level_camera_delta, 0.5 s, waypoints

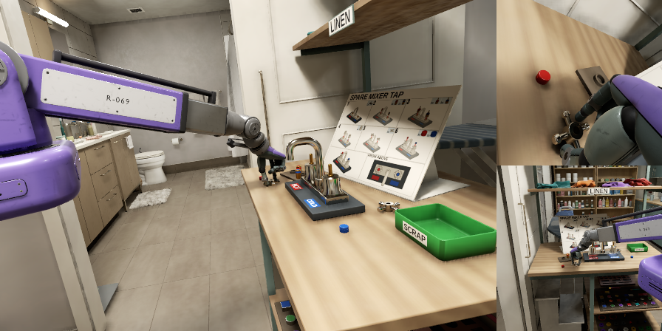R 42 286 986, 1 100 0, 62 0 78, 16, tips 15 23 122, 15 72 123, 6 35 84, -9 30 76, -18 32 68. Base. Camera 304, -3 22 97, 99 13 0

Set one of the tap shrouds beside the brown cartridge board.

R500484500500500500501t500500500i500500500m500501502r500501501l500500503 B500500500
